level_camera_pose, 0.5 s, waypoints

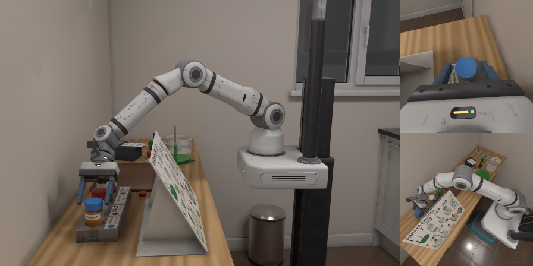R -312 406 1012, -2 70 -72, -100 2 4, 72. Base. Camera 513, 0 19 98, 100 -1 0
R422601503498570428400502504072 B500500500

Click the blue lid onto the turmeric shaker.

R423586523
